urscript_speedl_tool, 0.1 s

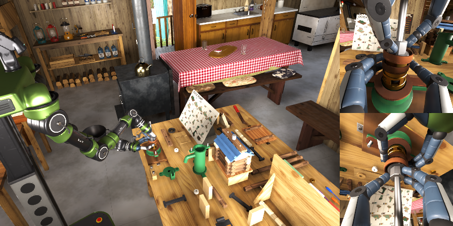R -197 1034 1325, 26 92 30, -77 1 64, 26, tips 0 -22 144, 12 20 146, -12 22 146. L -204 1081 1326, 95 0 32, 32 -1 -95, 50, tips 0 34 145, 12 -31 146, -12 -34 146. Base. Camera 1190, -4 54 84, 100 7 0

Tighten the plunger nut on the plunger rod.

speedl(in_tool([-0.002, -0.005, 0.010, -0.61, -0.03, -1.43]), a=5) # right
rq_move(192) # right
set_thumb([0.000, -0.010, 0.000]) # right
set_index([0.000, 0.000, 0.000]) # right
set_middle([0.000, 0.012, -0.002]) # right
speedl(in_tool([0.000, 0.000, 0.000, 0.00, 0.00, 0.00]), a=5) # left
rq_move(185) # left
set_thumb([0.000, 0.000, 0.000]) # left
set_index([0.000, 0.000, 0.000]) # left
set_middle([0.000, 0.000, 0.000]) # left
set_base([0.000, 0.000, 0.00])
